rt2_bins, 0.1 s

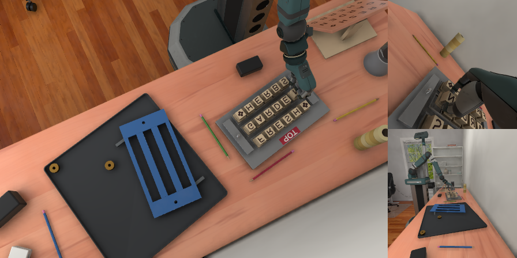R 59 565 824, 9 8 -99, -10 99 7, 13, tips 15 27 125, 15 65 125, 7 44 69. Base. Camera 521 767 1849, -10 -22 -97, -90 44 0

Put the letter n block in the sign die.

0 128 128 126 128 128 128 255 128 128 128 128 128 128 128 128 128 128 128 128
